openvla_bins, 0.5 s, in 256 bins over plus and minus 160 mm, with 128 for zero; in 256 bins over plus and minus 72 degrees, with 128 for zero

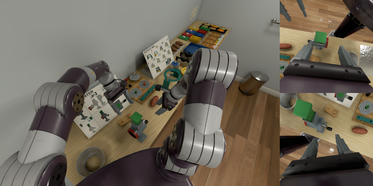R 106 86 725, -43 53 73, 14 -77 63, 56. L -77 72 657, 44 80 41, -62 60 -51, 80. Base. Camera 937, 0 -63 -78

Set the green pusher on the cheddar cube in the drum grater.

done
